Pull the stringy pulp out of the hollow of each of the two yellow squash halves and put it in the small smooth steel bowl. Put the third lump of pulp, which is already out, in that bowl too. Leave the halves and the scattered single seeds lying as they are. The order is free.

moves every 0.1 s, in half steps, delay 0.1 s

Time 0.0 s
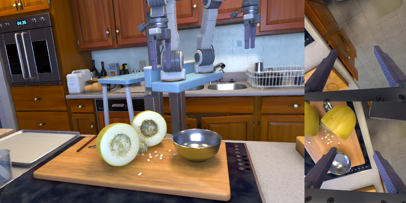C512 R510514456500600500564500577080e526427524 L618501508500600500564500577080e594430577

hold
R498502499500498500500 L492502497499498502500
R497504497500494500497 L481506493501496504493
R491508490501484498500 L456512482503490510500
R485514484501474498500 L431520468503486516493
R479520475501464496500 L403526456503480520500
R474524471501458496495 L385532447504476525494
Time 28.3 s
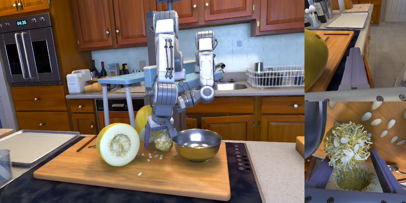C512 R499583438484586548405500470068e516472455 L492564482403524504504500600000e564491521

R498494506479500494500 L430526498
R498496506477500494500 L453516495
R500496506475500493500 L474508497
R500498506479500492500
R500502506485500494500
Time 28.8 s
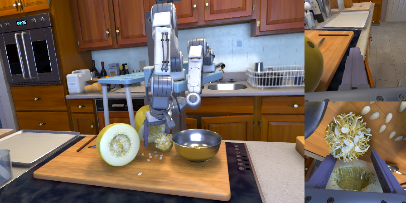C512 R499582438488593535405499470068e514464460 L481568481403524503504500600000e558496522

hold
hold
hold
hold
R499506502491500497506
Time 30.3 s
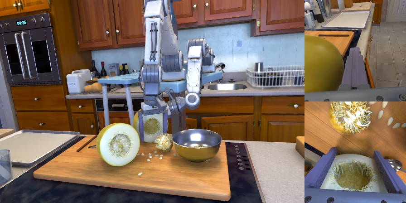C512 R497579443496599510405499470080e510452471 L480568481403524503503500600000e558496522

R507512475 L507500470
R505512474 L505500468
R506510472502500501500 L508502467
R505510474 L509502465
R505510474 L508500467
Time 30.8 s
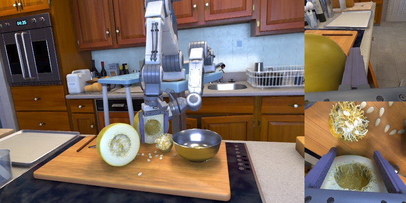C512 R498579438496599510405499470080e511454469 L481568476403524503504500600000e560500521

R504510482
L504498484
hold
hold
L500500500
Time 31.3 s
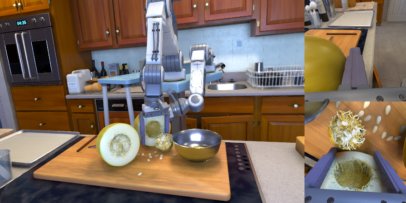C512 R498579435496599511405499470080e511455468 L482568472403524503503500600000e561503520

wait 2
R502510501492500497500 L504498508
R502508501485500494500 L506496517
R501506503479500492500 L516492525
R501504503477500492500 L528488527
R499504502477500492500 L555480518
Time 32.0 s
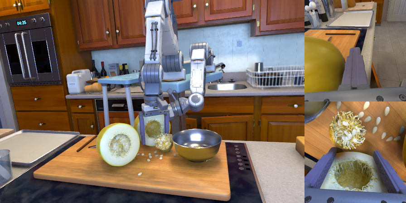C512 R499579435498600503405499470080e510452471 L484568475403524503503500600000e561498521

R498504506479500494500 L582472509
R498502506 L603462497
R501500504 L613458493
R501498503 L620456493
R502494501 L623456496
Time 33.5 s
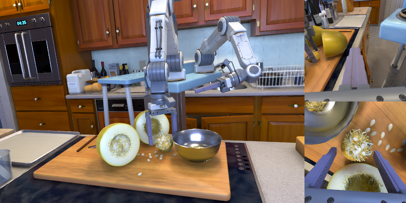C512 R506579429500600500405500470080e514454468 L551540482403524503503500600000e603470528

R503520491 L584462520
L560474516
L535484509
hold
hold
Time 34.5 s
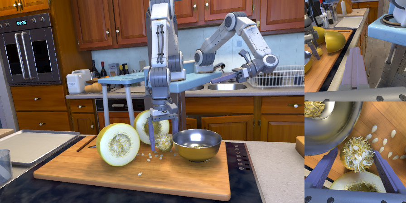C512 R507582427500600500405500470076e514456466 L565534485403524503503500600000e610467532

R501500496
R501500496500500500496
hold
R500500500500500500496
hold
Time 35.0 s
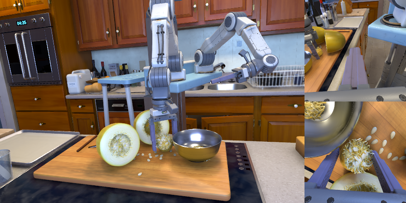C512 R507582427500600500405500470064e514456466 L565534485403524503503500600000e610467532

R500500500500500500496
hold
R500498500500500500496
hold
R500498500500500500496
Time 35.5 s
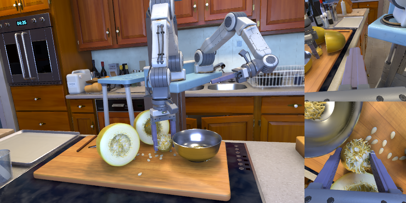C512 R507582427500600500405500470057e514456466 L565534485403524503503500600000e610467532

hold
R500500500500500500496
hold
R500500500500500500496
hold
R500500500500500500505
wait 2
R499488502
R499474502
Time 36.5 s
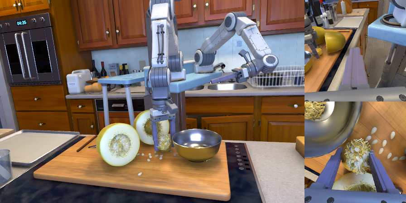C512 R507582427500600500405500470053e514456466 L565534485403524503503500600000e610467532

R499448504
R499426502
R503400499
R512386491
R537400469
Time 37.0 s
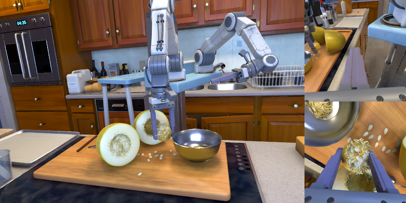C512 R507567426500600500405500470053e516448474 L565534485403524503503500600000e610467532

R566428448
R589460431
R602482420
R602498418
R600514419
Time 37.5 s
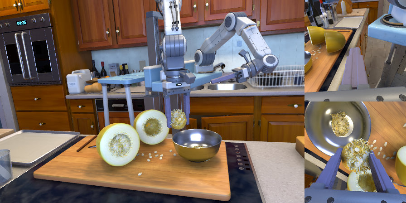C512 R523558414500600500405500470053e525449471 L565534485403524503503500600000e610467532

R579540435
R555564454
R531578473
R516576485
R507562494
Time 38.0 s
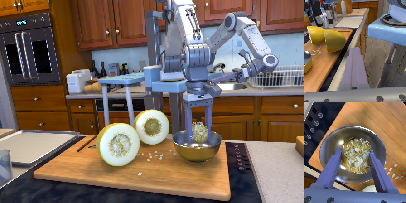C512 R534570404500600500405500470053e530460462 L565534485403524503503500600000e610467532

R503546497
R500528500
hold
hold
R500500500
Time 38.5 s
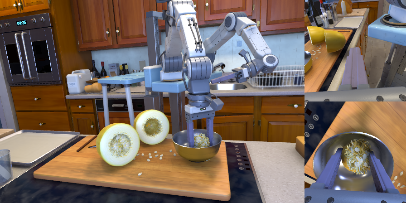C512 R534576404500600500405500470052e531463459 L565534485403524503503500600000e610467532

hold
hold
R500498500500500500512
hold
hold
R500500500
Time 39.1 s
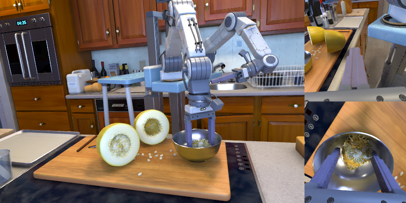C512 R534576404500600500405500470064e531463459 L565534485403524503503500600000e610467532

hold
hold
R499494502
R499484502
R497460503
R496434505
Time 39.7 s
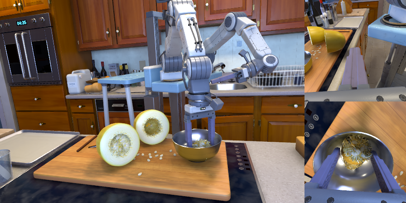C512 R534574404500600500405500470064e531462460 L565534485403524503503500600000e610467532

R482414502
R460406498
R431422492
R401450485
R380478477
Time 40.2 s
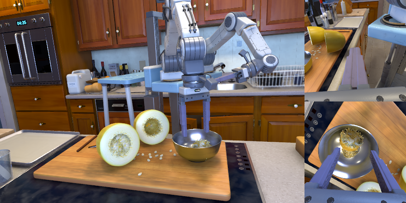C512 R527559404500600500405500470064e526455466 L565534485403524503503500600000e610467532

R371496474499500502500
R366508470494496504490
R366520470488492509500
R369534467480486514486
R376546465474482518500
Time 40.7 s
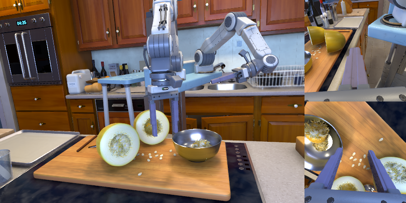C512 R502559398498600496405497468043e514460463 L565534485403524503503500600000e610467532

R386552467469478521490
R397550468469478521500
R413542475474482518497
R435530480480486514500
R460520487
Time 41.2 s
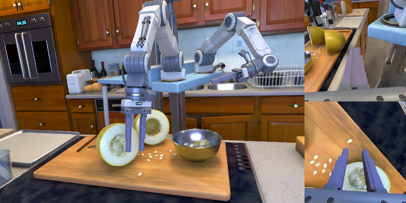C512 R481569392488597477412479458029e506463463 L565534485403524503503500600000e610467532

hold
R492504497497498503500
hold
hold
hold
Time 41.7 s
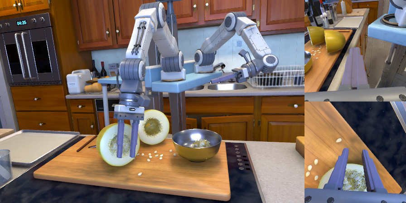C512 R477571391486595473414474456029e505464463 L565534485403524503503500600000e610467532

hold
R495502507
R490506516
R483512530
R480516537499500497500
R480520537
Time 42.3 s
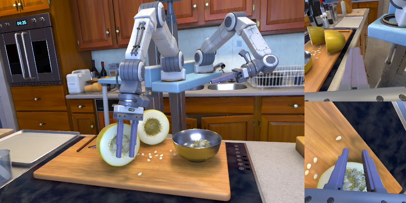C512 R475572393485595472414474456029e503463464 L565534485403524503503500600000e610467532

R482524532
R487524523
R492522516
R495516509
hold
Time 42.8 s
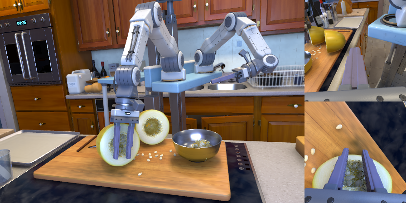C512 R472576399486595472414475456029e501463465 L565534485403524503503500600000e610467532

hold
hold
R499504502500498500500
hold
hold
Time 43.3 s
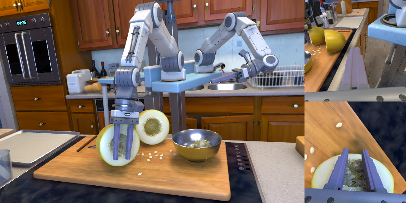C512 R472576399486595473414475456029e501463464 L565534485403524503503500600000e610467532

R500506500
R500510500498500499500
R500516500
R500518500
R500522500500500500500
R504526495506498502500
R507528492509498505500
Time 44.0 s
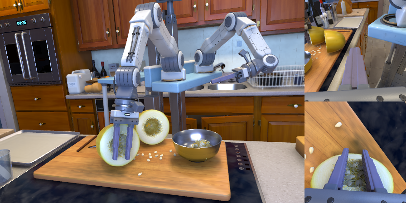C512 R472576399485595474414474456029e501464464 L565534485403524503503500600000e610467532

R510528489512498507500
R510526489514498507500
R509524488516498508500
R509522486516496510500
R508524484516496510500
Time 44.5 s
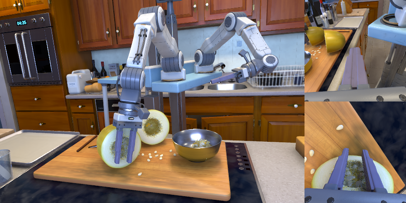C512 R473578397479597485416474452029e504469459 L565534485403524503503500600000e610467532

R510524484516496510500
R507526488517498511500
R509528488518498509500
R508532490522498510500
R505532493521498512500
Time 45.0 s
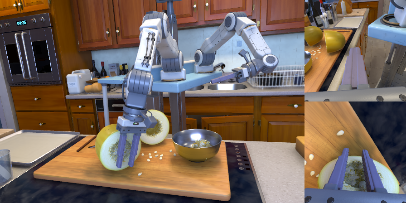C512 R475580394473596496419475447029e507476455 L565534485403524503503500600000e610467532

R504532495516498508500
hold
R499528502504500501500
hold
hold
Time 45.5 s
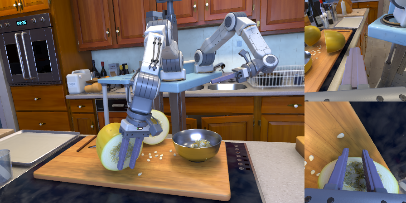C512 R476580393468595503421475445029e510481452 L565534485403524503503500600000e610467532

R499526502
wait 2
R498526495496496501494
R498524487492494504500
R499524480490490505500
R499524478489490507500
